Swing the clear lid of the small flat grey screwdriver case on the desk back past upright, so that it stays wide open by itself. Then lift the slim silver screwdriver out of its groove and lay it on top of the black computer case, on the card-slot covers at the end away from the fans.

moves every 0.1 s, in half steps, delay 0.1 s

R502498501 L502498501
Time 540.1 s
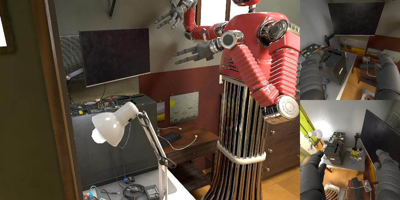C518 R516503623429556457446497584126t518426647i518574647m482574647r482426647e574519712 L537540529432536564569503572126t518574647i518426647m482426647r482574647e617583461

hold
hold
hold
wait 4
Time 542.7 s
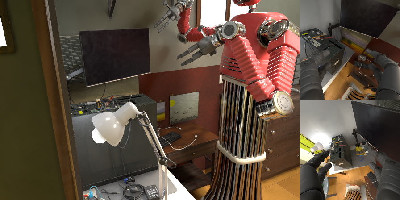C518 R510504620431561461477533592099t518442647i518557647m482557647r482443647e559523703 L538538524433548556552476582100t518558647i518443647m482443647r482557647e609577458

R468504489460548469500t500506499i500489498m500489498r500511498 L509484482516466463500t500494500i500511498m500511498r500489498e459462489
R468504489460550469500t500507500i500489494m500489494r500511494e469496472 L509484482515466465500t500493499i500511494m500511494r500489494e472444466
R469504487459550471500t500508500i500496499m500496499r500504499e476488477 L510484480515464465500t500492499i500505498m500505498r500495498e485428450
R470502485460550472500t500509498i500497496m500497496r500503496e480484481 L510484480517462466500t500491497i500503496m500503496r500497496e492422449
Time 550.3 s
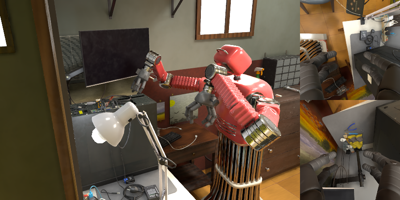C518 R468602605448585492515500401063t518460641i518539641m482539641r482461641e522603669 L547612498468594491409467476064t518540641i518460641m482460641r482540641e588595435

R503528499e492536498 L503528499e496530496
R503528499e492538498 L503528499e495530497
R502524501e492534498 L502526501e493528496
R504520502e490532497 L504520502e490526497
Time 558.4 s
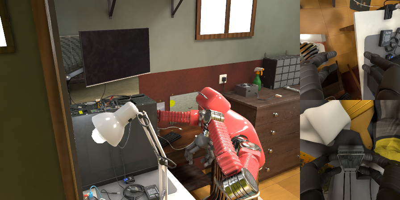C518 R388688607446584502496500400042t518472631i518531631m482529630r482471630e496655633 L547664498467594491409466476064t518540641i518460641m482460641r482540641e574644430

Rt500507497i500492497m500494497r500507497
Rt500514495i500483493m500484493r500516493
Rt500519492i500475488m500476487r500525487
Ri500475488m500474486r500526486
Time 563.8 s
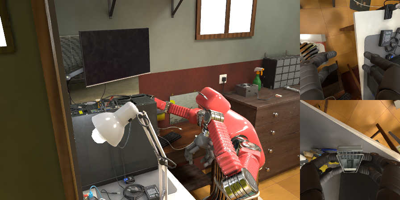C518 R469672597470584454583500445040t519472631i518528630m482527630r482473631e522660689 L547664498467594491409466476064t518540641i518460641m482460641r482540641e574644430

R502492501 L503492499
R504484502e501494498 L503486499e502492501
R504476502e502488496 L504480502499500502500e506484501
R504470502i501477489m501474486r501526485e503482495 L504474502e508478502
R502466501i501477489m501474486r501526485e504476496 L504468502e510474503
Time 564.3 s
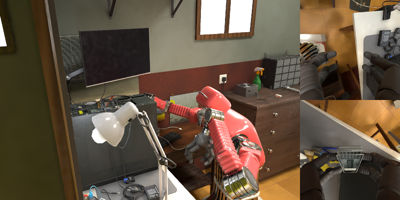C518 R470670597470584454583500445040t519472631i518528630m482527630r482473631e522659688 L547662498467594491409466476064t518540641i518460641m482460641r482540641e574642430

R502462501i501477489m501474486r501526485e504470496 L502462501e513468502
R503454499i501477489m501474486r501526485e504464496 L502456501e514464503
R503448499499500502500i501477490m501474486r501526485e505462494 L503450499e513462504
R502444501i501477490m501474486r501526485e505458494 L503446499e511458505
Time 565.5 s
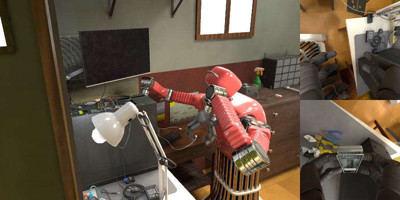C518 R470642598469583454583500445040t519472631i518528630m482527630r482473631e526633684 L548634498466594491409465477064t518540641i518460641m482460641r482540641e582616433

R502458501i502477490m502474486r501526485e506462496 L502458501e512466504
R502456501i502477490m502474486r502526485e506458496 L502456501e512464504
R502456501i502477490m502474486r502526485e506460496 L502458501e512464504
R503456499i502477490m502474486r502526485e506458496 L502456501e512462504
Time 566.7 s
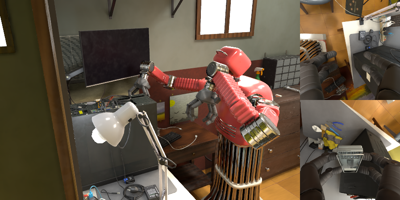C518 R470615597469583454583500445040t519472631i518528630m482527630r482473631e529607682 L548607498466594491409465477064t518540641i518460641m482460641r482540641e588591435

R501452503i502477490m502474486r502526485e504456496 L502452501e510460503
R502454501i502477490m502474486r502526485e504456496 L502454501e508460502
R503454499i502477490m502474486r502526485e504456496 L502456501e508462502
R500452500500500500500i502477490m502474486r502526484e504454496 L502452501e508458502
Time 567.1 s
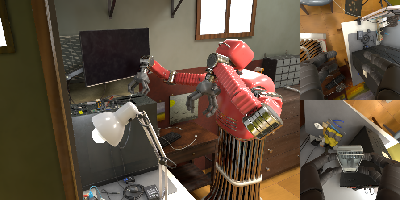C518 R470606597469583454583500445040t519472631i518528630m482527630r482473631e531598681 L548598499466594491409465477064t518540641i518460641m482460641r482540641e590582436

R502452501i502477490m502474486r502526484e504454496 L503450499e507458504
R502454501i502477490m502474486r502526484e504456497 L500454500e506458501
R502462501i502477490m502474486r502526485e504464497 L500464500e506466501
R502460501i502477490m502474486r502526484e504464497 L502462501501500498500e505466503
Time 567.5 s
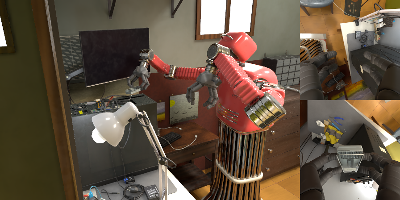C518 R470596597470583454583500445040t519472631i518528630m482527630r482473631e532588680 L547588498466594491409465477064t518540641i518460641m482460641r482540641e591573437

R502458501i502477490m502474486r502526484e504462497 L502458501e504466502
R503456499500500500500i502477490m502474486r502526484e504460497 L502456501e504462502
R503456499i502477490m502474486r502526484e502460496 L502458501e504462500
R502460501i502477490m502474486r502526484e502464496 L502462501e504468502
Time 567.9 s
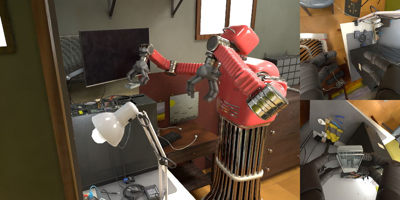C518 R470588597470583454583500445040t519472631i518528630m482527630r482473631e532579680 L547580498467594491409466477064t518540641i518460641m482460641r482540641e592565437

R502464501i502477490m502474486r502526484e504468497 L503464499e504470502
R502460501i502477490m502474486r502526484e504462497 L502460501e504464502
R502456501500500500500i502477490m502474486r502526484e504458497 L502456501e504460500
R502462501i502477490m502474486r502526484e503460499 L502464501e505464498
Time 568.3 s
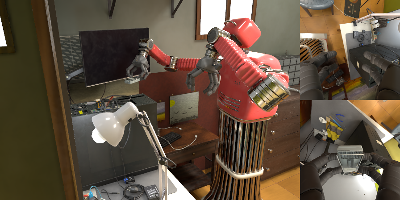C518 R470580597470583454583500445040t519472631i518528630m482527630r482473631e533571679 L547572498467594491409466477064t518540641i518460641m482460641r482540641e593557438

R502470501i502477490m502474486r502526484e503468499 L502470501e505470498
R502474501i503477490m502474486r502526484e503478499 L503474499e503478499
R502480501i503477490m502474486r502526484e501486498 L503480499e502486501
R502488501i503477490m502474486r502526484 L502488501e499492502
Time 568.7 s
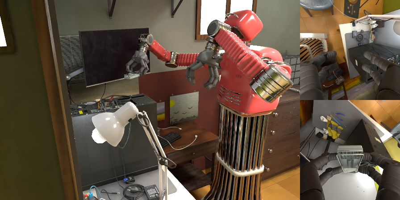C518 R469573597470584454583500445040t519472631i518528630m482527630r482473631e534564679 L547565498467594491409466477064t518540641i518460641m482460641r482540641e594550438

Ri503477490m502474486r502526484 Le499494502
Ri503477490m503474486r502526484 L500496500
Ri503477490m503474486r503526484
Ri503477490m503474486r503526484
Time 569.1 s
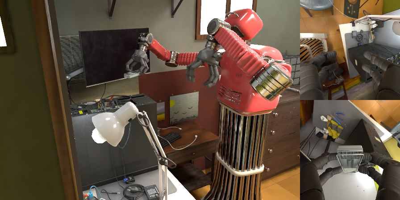C518 R469572597470584454583500445040t519472631i518528630m482527630r482473631e534563678 L547564498467594491409466477064t518540641i518460641m482460641r482540641e594549438

Ri503477490m503474486r503526484
R502496496500498500500i503477490m503474486r503526484
R507498486500492500500i503477491m503474486r503526485
R511498472500484500500i503477491m503474486r503526485
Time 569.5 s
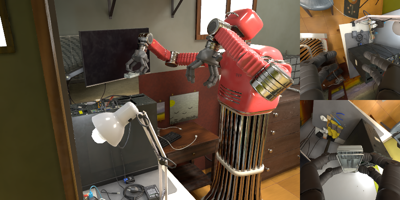C518 R470572597471584454584500446040t519472631i518528630m482527630r482473631e533564678 L547564498467594491409466477064t518540641i518460641m482460641r482540641e594549438

R511500459500476500500i503477490m503474486r503526484
R513502451500470500500i503477490m503474486r503526484
R517504444500466500500i503477490m503474486r503526484
R519504438500464500500i503477490m503474486r503526484
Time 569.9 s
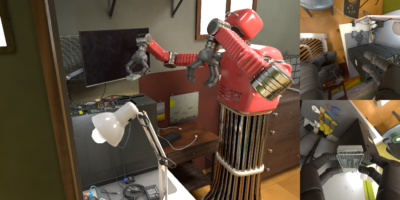C518 R472574587480584449593499463040t519472631i518528630m482527631r482473631e530564673 L547564498467594491409466477064t518540641i518460641m482460641r482540641e594549438

R518504435500464500500i503477490m503474486r503526484
R518504437499464502500i503477490m503474486r503526484
R518504435499464502500i503477490m503474486r503526484
R518504437500464500500i503477490m503474486r503526484
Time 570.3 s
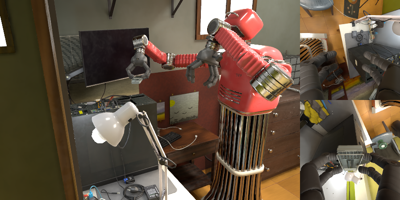C518 R476576573495584446600500491040t519472631i518528630m482527631r482473631e526565662 L547564498467594491409466477064t518540641i518460641m482460641r482540641e594549438

R518502437500464500500i503477490m503474486r503526484
R518504435499464502500i503477490m503474486r503526484
R518504435499464502500i503477490m503474486r503526484
R518506437500466500500i503477490m503474486r503526484
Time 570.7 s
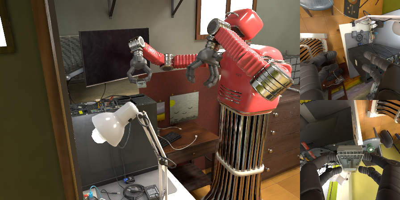C518 R480577558510584446598500518040t519472631i518528630m482527630r482473631e522564648 L547564498467594491409466477064t518540641i518460641m482460641r482540641e594549438

R520514436500468500500i503477490m503474486r503526484
R520524441501476503500i503477490m503474486r503526484
R519532452501484503500i503477490m503474486r503526484
R516536463500492500500i503477491m503474486r503526485
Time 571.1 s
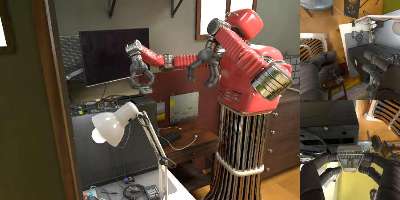C518 R484582545521584450592500539040t519472631i518528630m482527630r482473631e520564634 L547564498467594491409466477064t518540641i518460641m482460641r482540641e594549438

R513534473i503477491m503474486r503526485
R512524481i503477490m503474486r503526484
R508508493i503477490m503474486r503526484
R503500499t499516492i504477490m503474486r503526484
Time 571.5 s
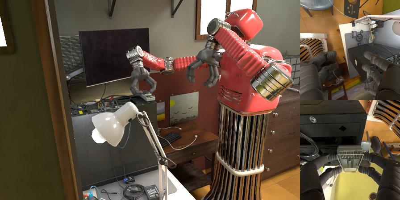C518 R486589540523584451591500541040t519472631i518528630m482527631r482473631e520567630 L547564498467594491409466477064t518540641i518460641m482460641r482540641e594549438

R502496501i504477490m503474486r503526484
Ri504477490m503474486r503526485
R502498501t500516493i504477490m503474486r503526485
R502502501i504477490m503474486r503526485
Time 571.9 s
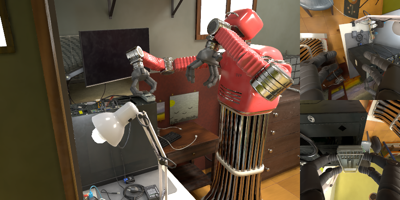C518 R487589539522584451591500541040t518472630i518528630m482527631r482473631e520568630 L547564498467594491409466477064t518540641i518460641m482460641r482540641e594549438

R502506501i504477490m503474486r503526485
R502506501i504477490m503475486r503526485
R502506501i504477490m503475486r503525485
R502496501i504477490m503475486r503525485
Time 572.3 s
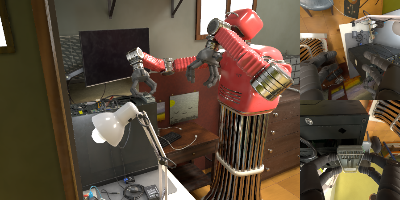C518 R487591539522584450591500541040t518472631i518528630m482527630r482473631e520569630 L547564498467594491409466477064t518540641i518460641m482460641r482540641e594549438

Ri504477490m503475486r503525485
Ri504478490m503475486r503525485
Ri504478490m503475486r503525485
Ri504477490m503475486r503525485
Ri504477490m503475486r503525485
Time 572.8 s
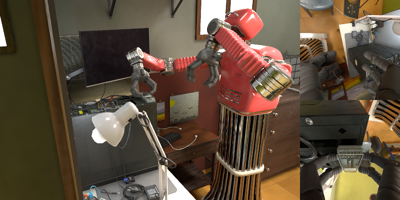C518 R486591539522584451591500541040t518472631i518528630m482527630r482473631e520569630 L547564498467594491409466477064t518540641i518460641m482460641r482540641e594549438

Ri504478490m503475486r503525485
Rt500515493i502479491m502476487r502524486 Lt500499500i500501500m500501500r500499500
Rt500507497i502489496m502487495r502513494 Lt500497500i500503500m500503500r500497500
R504496502t500499500i500499500m500499500r500501500 Lt500494499i500508499m500508499r500492499
Ri500500501m500501500r500499500 Lt500499500i500502500m500502500r500498500
Rt500499500i500501500 Lt500497499i500505499m500505499r500495499
R502496501502500501500m500502500r500498500 Lt500495498i500507498m500507498r500493498
R502494501505500503500t500499500i500501500m500503500r500498500
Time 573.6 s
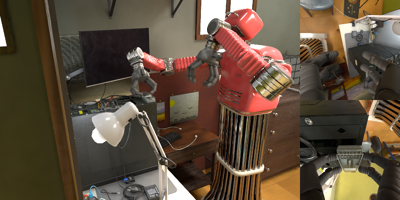C518 R487591540522584451591500541043t518470631i518530631m482527631r482472631e520569630 L547564498467594491409466477056t518537641i518465641m482465641r482535641e594549438

R501494503511500505500t500495503i500504503m500506503r500494503 L491500505501500498500t500504499i500495499m500495499r500505499e496494504
R499496506518500509500t500494503i500505503r500495502 L475504510503498495500t500506500e492484507
R498500508527500513500t500497502i500503502m500504502 L457510519505496494500e485478513
R498498508530500515500i500501500 L441514524506494492500e475476519
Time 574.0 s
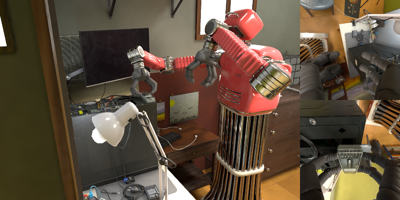C518 R486591540519589458591500541051t518466633i518533633m482533633r482468633e520566628 L544565499469595492408468476055t518536639i518466639m482466639r482534639e593548439

R499500506533500514500 L431516526508494488500e470470525
R498502508533500514500 L429516527508494488500e468470529
R498502508532500516500 L425518530510494489500e464466536
R498502508530500515500t500501499 L425518530510494489500e464470538
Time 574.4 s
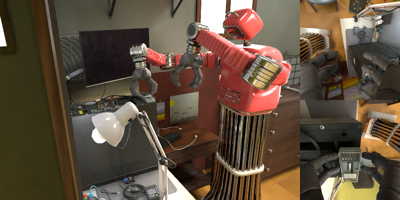C518 R485592543509598480591500541052t518466634i518534633m482534633r482466633e520558621 L530569505478597496407477470060t518538639i518462639m482462639r482538639e586541444

R502502505523500511500t500502498i500499500m500499500r500501500e503472475 L425516530510494489500
R503504504516500508500t500504498i500495499m500495499r500505499 L426516528508494488500
R501502503509500504500t500501498i500498498m500498498r500502498 L425518530508494488500
Rt500503499i500496498m500496498r500504498 L426518533509494491500
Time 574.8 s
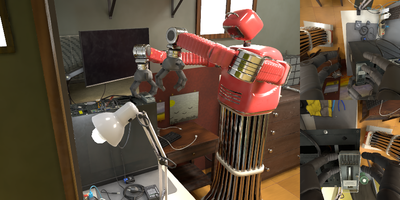C518 R485593544500600498591500541049t518468632i518533633m482533633r482467633e521553616 L514574511487599502407489465060t518538639i518462639m482462639r482538639e576538454

R502498501i500497498m500497498 L432522533508494493500
Ri500497499m500497499r500503499 L442528536505496494500
Rt500498501i500502500m500499500r500501500 L455530538504498496500
Rt500504499i500489496m500489496r500511496 L468532538504498497500
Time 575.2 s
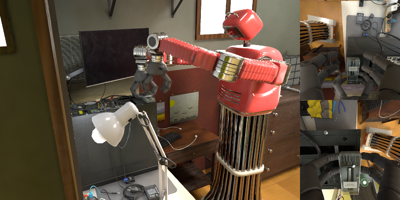C518 R484593545500600500591500541044t518470631i518530631m482530631r482470631e521553616 L498579519495600507408498461060t518538639i518462639m482462639r482538639e565541467

Rt500511497i500479491m500480491r500520491 L480526531
Rt500516493i500473486m500474486r500526486 L488522525
Rt500515494i500477489m500476488 L496514518
Rm500477489r500526487 L501504507
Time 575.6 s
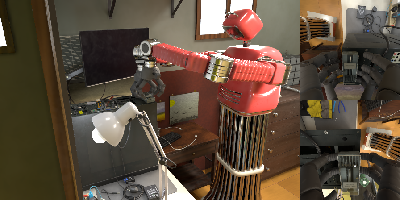C518 R484594544500600500591500541040t518471631i518527630m482527629r482471630e521553616 L493586526497600508408500460060t518538639i518462639m482462639r482538639e560544475

hold
hold
Rr500525488 L501498503
L499504506t500498498i500501498m500501498r500499498
L497512510t500496496
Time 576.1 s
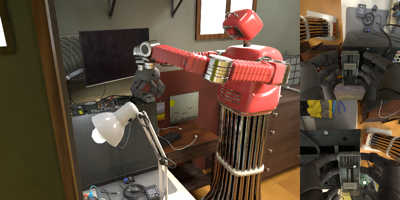C518 R484594545500600500591500541040t518471631i518527630m482527629r482471630e521553616 L492587527496600508408500460060t518538639i518462639m482462639r482538639e560545475

L496516507t500495494i500504494m500504494r500496494
L498514504t500496499i500506500m500506500r500494500
L502508501t500502501i500501499m500501499r500499499
L504504500t500499498i500502496m500502496r500498496
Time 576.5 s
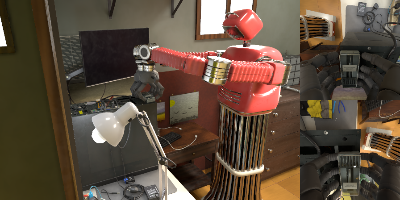C518 R484594545500600500591500541040t518471631i518527630m482527629r482471630e521553616 L491591528496600508408500460051t518533634i518466635m482466635r482534635e559546476

Lt500498495
L502498501t500495497i500503499m500503499r500497499
Lt500492498i500512497m500512497r500488497
Lt500500499i500502499m500502499r500498499
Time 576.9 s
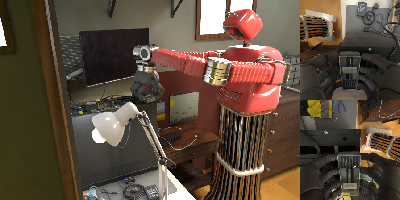C518 R484594544500600500591500541040t518471631i518527630m482527629r482471630e521553616 L491591528496600508408500460047t518531631i518468632m482468632r482532632e559547476

Lt500501500i500497500m500497500r500503500
Lt500497500i500507497m500507497r500493497
Lt500489498i500518493m500518493r500481493
Lt500485495i500525488m500525488r500475488
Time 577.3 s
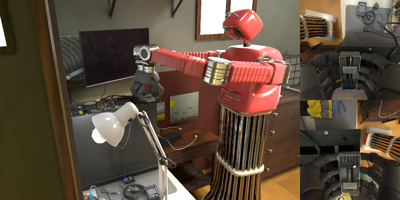C518 R484593544500600500591500541040t518471631i518527630m482527629r482471630e521553616 L491592528496600508408500460045t518530631i518470632m482470632r482530632e559547476

Lt500486495i500523490m500523490r500477490
R502498501500500500500 Lm500522490
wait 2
Lm500521491
hold
L502496501500500500500
hold
